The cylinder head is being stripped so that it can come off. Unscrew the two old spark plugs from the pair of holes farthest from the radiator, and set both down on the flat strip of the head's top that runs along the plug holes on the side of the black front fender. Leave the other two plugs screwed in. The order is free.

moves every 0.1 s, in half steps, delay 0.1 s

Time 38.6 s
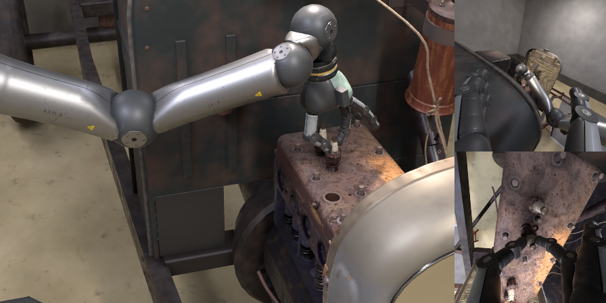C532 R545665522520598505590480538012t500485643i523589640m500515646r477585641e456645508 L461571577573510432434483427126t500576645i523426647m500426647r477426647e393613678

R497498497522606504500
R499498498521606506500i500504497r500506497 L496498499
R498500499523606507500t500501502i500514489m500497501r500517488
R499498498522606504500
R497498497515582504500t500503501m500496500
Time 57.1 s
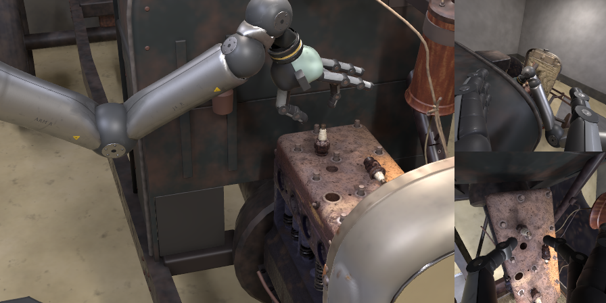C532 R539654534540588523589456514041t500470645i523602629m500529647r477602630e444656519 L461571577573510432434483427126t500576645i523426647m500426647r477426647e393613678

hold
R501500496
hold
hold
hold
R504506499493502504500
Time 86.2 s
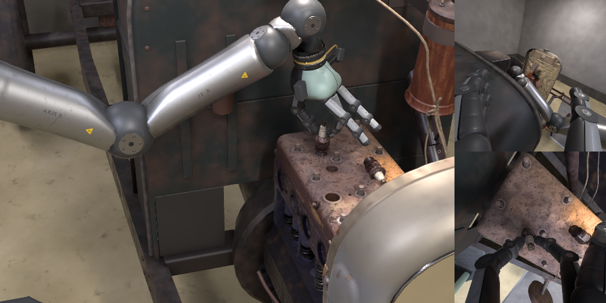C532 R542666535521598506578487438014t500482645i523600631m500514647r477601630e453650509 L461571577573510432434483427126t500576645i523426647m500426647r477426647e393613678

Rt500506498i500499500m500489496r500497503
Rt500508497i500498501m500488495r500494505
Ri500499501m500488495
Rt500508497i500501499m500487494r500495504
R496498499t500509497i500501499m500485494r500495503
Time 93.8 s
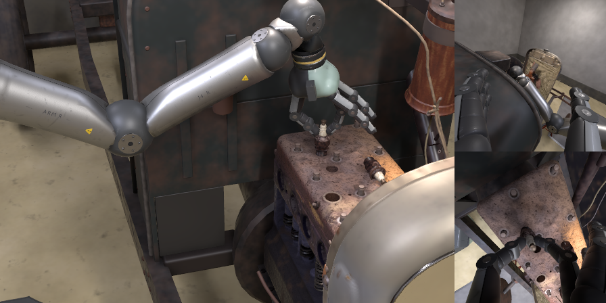C532 R542665535521598506598479493009t500485644i523591638m500512647r477591638e452649511 L461571578573510432434483427126t500576645i523426647m500426647r477426647e393613678

R498500499477396492500t500514495i500498502m500473486
R498500499477396493500t500513495m500472485r500498502
R496500499477394493500t500514494i500497501m500471484r500498501
R498502499477394492500t500515493i500498501m500469482r500498501
R498502499483418493500t500508497i500499500m500483493r500499500
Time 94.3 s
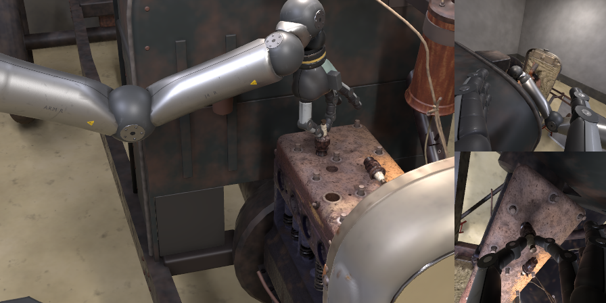C532 R542665535521598506556483581008t500486644i523587640m500512647r477588640e454644514 L461571577573510432434483427126t500576645i523426647m500426647r477426647e393613678

R496500499490458497500t500501500i500502499m500500501r500502499
R497502497501510502500t500500499m500501500
R499502498513564506500t500500499m500501500
R499502498521598508500t500500499m500500499
R498500499523608507500t500499500m500500499
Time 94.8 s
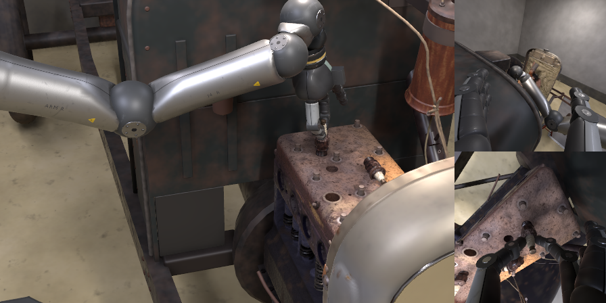C532 R542665535521598506541486590012t500485644i523588640m500515648r477589640e455643515 L461571577573510432434483427126t500576645i523426647m500426647r477426647e393613678

R498498499523608507500t500496500m500503499
R499498498523608507500t500496500m500504499
R499498498523606507500m500503500
R499498498523606507500t500498500m500501500
R499498498523606507500t500497501i500514489m500495500r500514490
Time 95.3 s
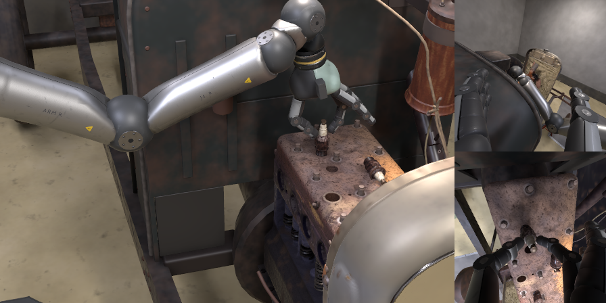C532 R542665535521598506598479499020t500481644i523588640m500518647r477589640e453649511 L461571577573510432434483427126t500576645i523426647m500426647r477426647e393613678

R499500498523606507500
R499498498517582505500i500512491m500495500
R499498498508538502500
R498498499502508501500t500506498i500500501m500489495r500499500
Rt500516494i500495504m500476487r500497503
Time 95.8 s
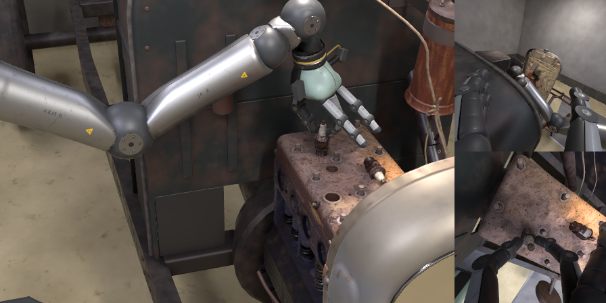C532 R542665535521598506575488435017t500478644i523603629m500513647r477602630e453650509 L461571577573510432434483427126t500576645i523426647m500426647r477426647e393613678

R496496499494476498500t500525489i500494505m500464477r500494505
R496496499487434494500t500524489i500494505m500463475r500494505
R496496499481404493500t500523489i500494505m500462475r500494505
R496496499477394492500i500494505r500494505
R496496499477394492500i500493505m500461474r500493505
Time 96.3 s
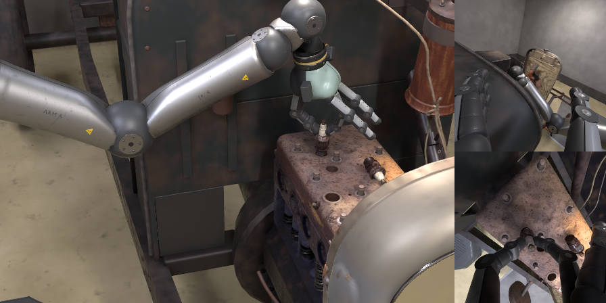C532 R543665535521598506596481482008t500485643i523595636m500511646r477595636e452649511 L461571578573510432434483427126t500576645i523426647m500426647r477426647e393613678

R496496499477396492500i500494504m500461473r500495503e509480513
R496498499477396492500
R496498499477394492500i500496502r500497502
R497498497477394493500i500496502r500495503
R497498497477396493500i500496502
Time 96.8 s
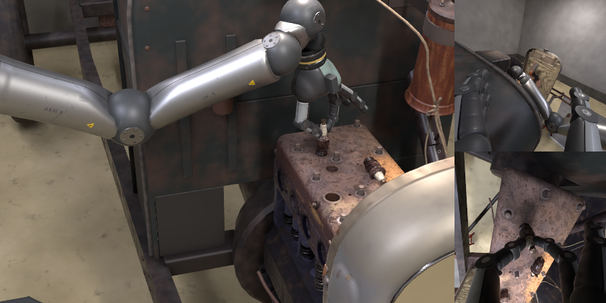C532 R543665535521597506571480568008t500485643i523588641m500511646r477588640e454645514 L461571577573510432434483427126t500576645i523426647m500426647r477426647e393613678

R497496497483418493500t500511496i500499500m500478489r500499500
R497496497491456495500t500501500i500502499m500500501r500503498
R497498497502510501500t500499500m500501500
R497498497513564506500
R499500498521598508500m500500499
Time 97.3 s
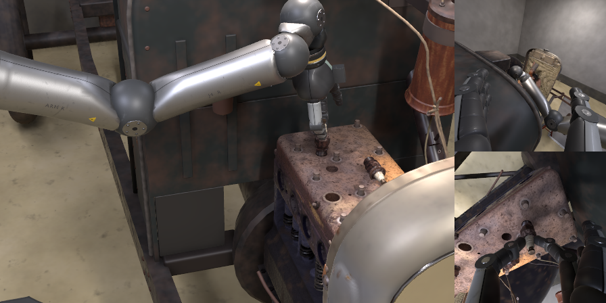C532 R542665535521598506526488596012t500484643i523586641m500513647r477587641e455642515 L461571577573510432434483427126t500576645i523426647m500426647r477426647e393613678

R499500498523608507500t500499499
R499500498523606507500t500498499m500500499
R499498498523606507500
R499498498523606507500
R498498499523606507500
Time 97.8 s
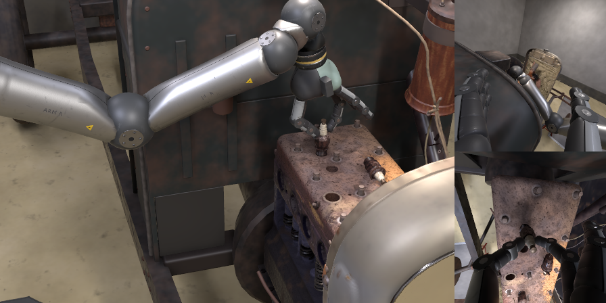C532 R542665535521598506593478529015t500482642i523587641m500515646r477588640e453648512 L461571577573510432434483427126t500576645i523426647m500426647r477426647e393613678

R498500499523606507500t500495502i500516488r500515489
R499500498523606507500t500501501i500513490m500492497r500513491
R499498498517582505500t500502501i500508494m500490497r500507495
R498498499508540502500t500505499i500499501m500490496
Rt500505499i500496503m500489496r500499501
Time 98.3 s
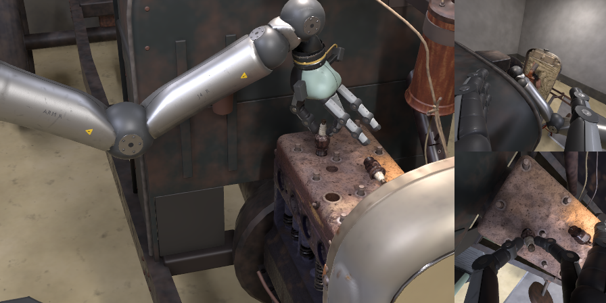C532 R543665535521597506577487438014t500481643i523599632m500512645r477599632e452650509 L461571577573510432434483427126t500576645i523426647m500426647r477426647e393613678

Rt500506498i500496503m500488495r500499501
R496498499m500486495r500499501
R496498499494474498500t500507498i500497502m500485494
R496498499485432496500i500497502m500484493r500498501
R494498498479402494500t500509497i500497502m500483492
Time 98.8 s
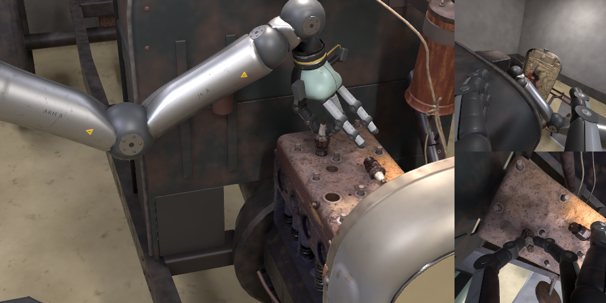C532 R543665535522597506582485445010t500483643i523594636m500511646r477597634e452650510 L461571577573510432434483427126t500576645i523426647m500426647r477426647e393613678

R494498498477392493500t500509497i500497502m500481491r500499501
R494498498477392493500t500510496m500480490r500495503e504484516
R494498498477390492500i500497502m500478489
R495498496477390492500t500511496m500477488r500497502
R495498496475392493500i500498501m500475487r500496502
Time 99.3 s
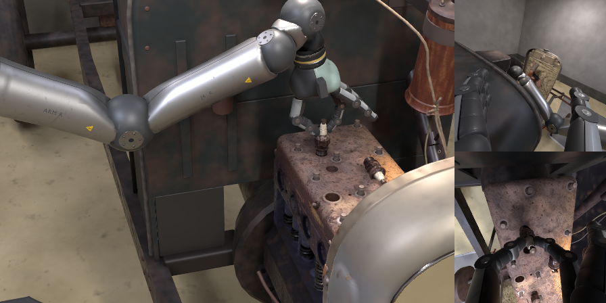C532 R542665536522597506592478531010t500484643i523590638m500512646r477592638e453648513 L461571578573510432434483427126t500576645i523426647m500426647r477426647e393613678

R497500497476392491500t500513495i500498501m500475487r500496502
R498500499477392492500t500515494i500498501m500475487r500496503
R498496499483418495500t500516493i500498501m500474486r500498502
R499492498492460498500
R499490496t500518492i500498502m500473484r500498501
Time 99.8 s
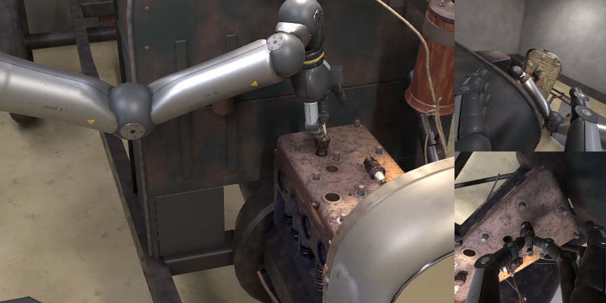C532 R542665535521598506524489597009t500483644i523587640m500510645r477588641e454643516 L461571578573510432434483427126t500576645i523426647m500426647r477426647e393613678

Ri500498502m500472484
Rt500519491i500497502m500471483
Rt500520491i500499500m500470482r500498501
Rt500521490m500469481r500497501
Rt500522490i500498501m500468480r500496502
hold
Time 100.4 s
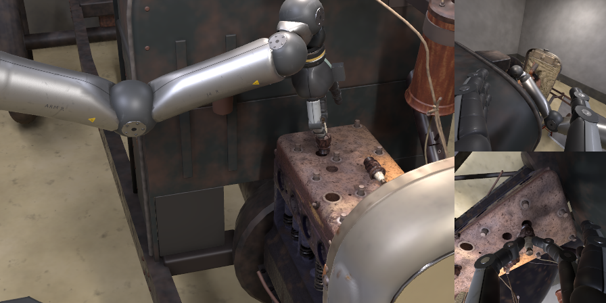C532 R542664535521597507522489597008t500483644i523585642m500509645r477583642e455643516 L461571577573510432434483427126t500576645i523426647m500426647r477426647e393613678

R496494499t500520490i500495502m500469481r500497502
R496486499t500517493i500496502m500474486r500497502
R503476497500506500500t500514494i500496502m500477488r500497501
R510470494501520498500t500512495m500480490
R517472490502530499500t500511496m500482491r500498500
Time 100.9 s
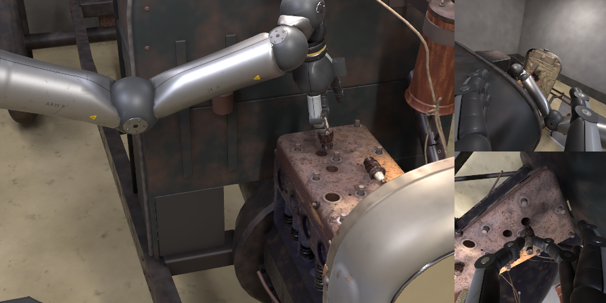C532 R543660535522597505529488595009t500483644i523579645m500510645r477578645e456640515 L461571578573510432434483427126t500576645i523426647m500426647r477426647e393613678

R526478489504534501500t500510496m500483492
R532486488503534503500m500484493e530454467
R535490487502534501500t500509496m500485493e528452466
R535496485502534499500t500509497
R535500485502534499500m500486494
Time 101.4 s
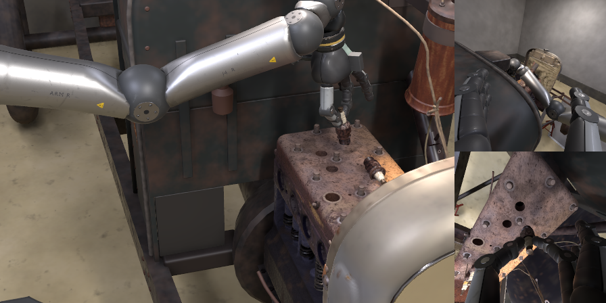C532 R553657532522598500558487581009t500482644i523578645m500510646r477577645e462630508 L461571577573510432434483427126t500576645i523426647m500426647r477426647e393613678

R533506486504534501500
R532510488504534501500
R524514488502530499500m500487494
R512516493502522499500
R505512497502514499500
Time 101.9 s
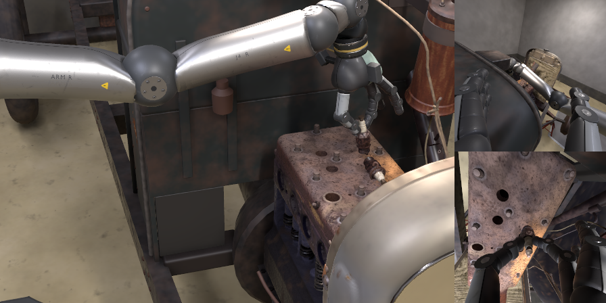C532 R560660529520598497577486562010t500482644i523578645m500510646r477577645e465621504 L461571577573510432434483427126t500576645i523426647m500426647r477426647e393613678

R499502498501506498500
hold
hold
R496498499
R496500499t500507497m500489495
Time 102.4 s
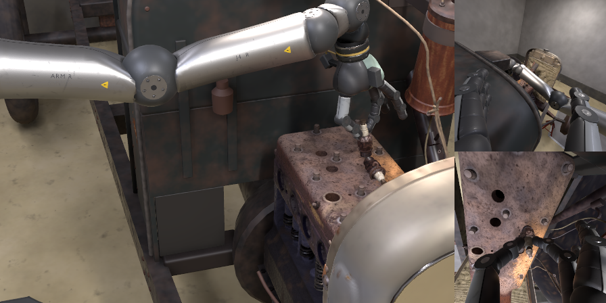C532 R561661529521598496580485558010t500482644i523578645m500510646r477577645e465621504 L461571577573510432434483427126t500576645i523426647m500426647r477426647e393613678

R496504499t500507498m500490496
R496506499t500506498m500491496
R495506496m500492497
R491504502t500506498
R486502513502500501500m500493497
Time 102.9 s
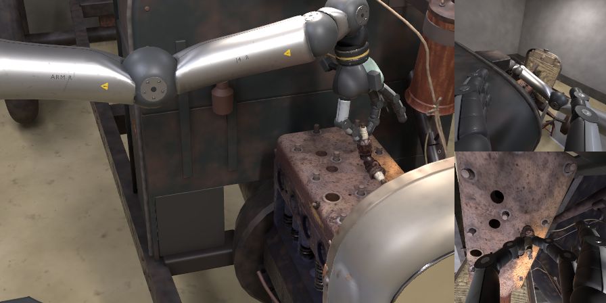C532 R561663529521598496580485558010t500482644i523578645m500510646r477577645e465622504 L461571577573510432434483427126t500576645i523426647m500426647r477426647e393613678

R482504520503500503500
R481506522503500503500t500505498
R481508522
R482508520503498503500
R485510517
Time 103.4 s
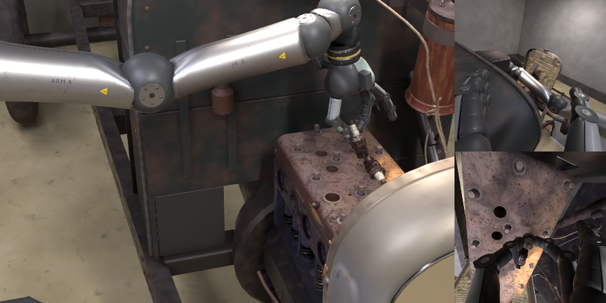C532 R557665535519598498580485558010t500482644i523578645m500510646r477577645e464626507 L461571577573510432434483427126t500576645i523426647m500426647r477426647e393613678

R487512515503500503500
R487516515503500503500
R490516514504500501500
R493520510504500501500
R494522507503498503500
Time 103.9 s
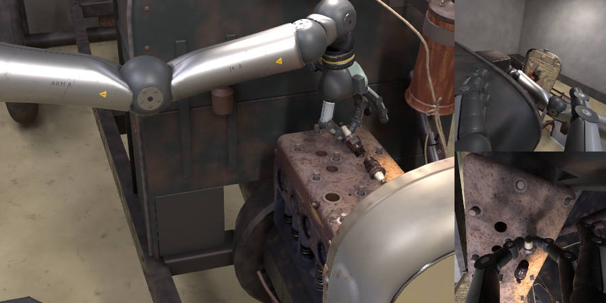C532 R555669540517598501580485558010t500482644i523578645m500510646r477577645e463628509 L461571578573510432434483427126t500576645i523426647m500426647r477426647e393613678

R495520505503498503500
R497514503504500501500
R498508499504500501500
hold
R497500497
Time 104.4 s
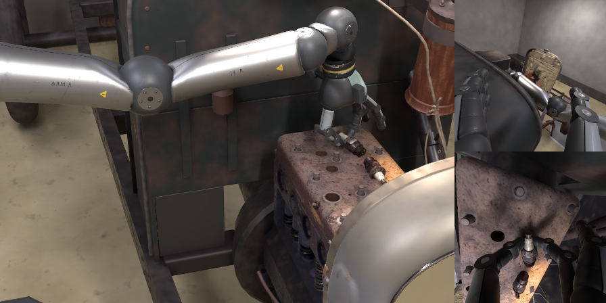C532 R555674541515599504580485558009t500483644i523578645m500510646r477577645e462628509 L461571578573510432434483427126t500576645i523426647m500426647r477426647e393613678

Rm500494498r500501500
Rt500502500i500504498m500497499r500504499
Rt500501500i500507496r500508497
Ri500509495r500508496
Ri500508496r500507496
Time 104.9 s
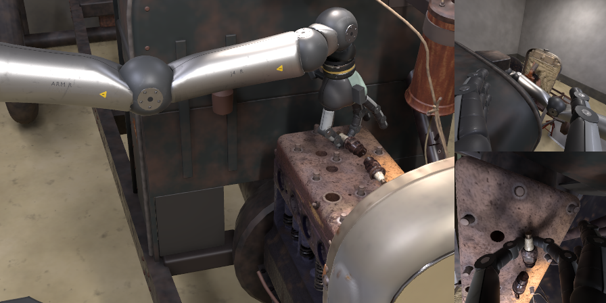C532 R555674541515599504580485558010t500483644i523584642m500510646r477584642e462628509 L461571577573510432434483427126t500576645i523426647m500426647r477426647e393613678

hold
Ri500503498r500504498
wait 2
R496496499t500501500m500498500
R496494499t500500499i500500501m500499500r500499501
R496492499t500499500m500501500
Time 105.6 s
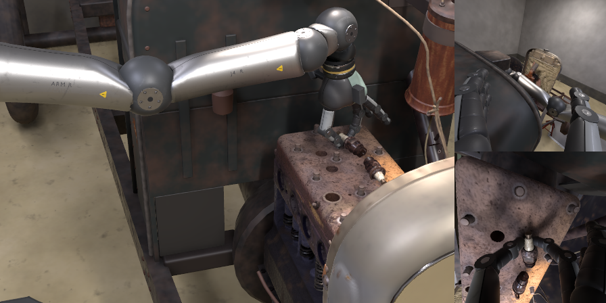C532 R555674541515599504580485558011t500482644i523590639m500511646r477591639e463628509 L461571577573510432434483427126t500576645i523426647m500426647r477426647e393613678

R495488496501500498500t500501500m500499500
R493470496504504493500t500500501i500499500m500500499
R488450490508508488500t500499500i500499500m500500499r500499500
R482432476510510480500t500495500m500504500
R474426459513510475500t500492500i500507495m500511500r500504497
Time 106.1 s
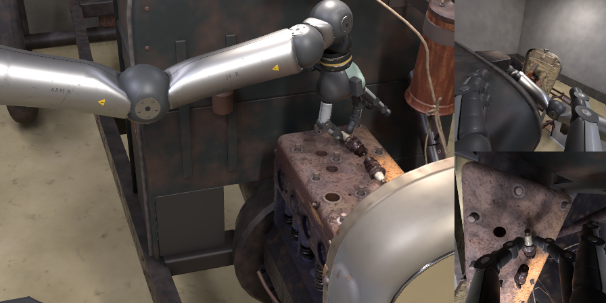C532 R554668540520598507581479555012t500482644i523587641m500511646r477589640e460634509 L461571577573510432434483427126t500576645i523426647m500426647r477426647e393613678

R468430445513512475500t500488500i500510493m500514500r500510493
R465436434513514475500t500487500i500510493m500515500r500511492
R461446431513514475500t500487501i500514489m500514501r500508493e467546515
R456452429513512475500t500487500m500513500r500505495
R449456430513512475500t500487500i500508493m500512500r500504497
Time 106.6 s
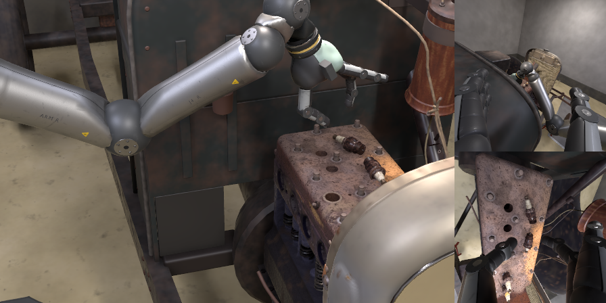C532 R546650526545588514578453542043t500468645i523594637m500528646r477599632e450651513 L461571577573510432434483427126t500576645i523426647m500426647r477426647e393613678

R446458435511512474500t500488500m500511500r500502498
R451464453510512480500t500493500r500504496e467532514
R462472473506508485500t500497500i500501499e476524504
R479484488504504493500t500501500i500501499e488514499
Rt500501500
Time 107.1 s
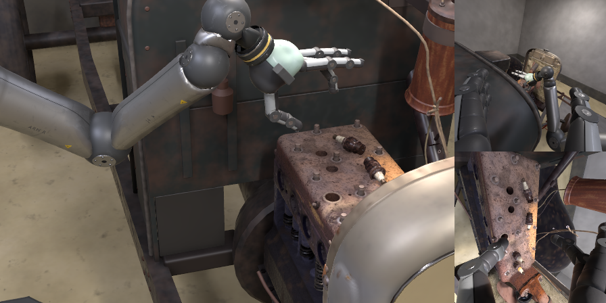C532 R533640512564575517570434528070t500454645i523602630m500542647r477602630e440661519 L461571577573510432434483427126t500576645i523426647m500426647r477426647e393613678

hold
hold
hold
hold
hold
R500498500
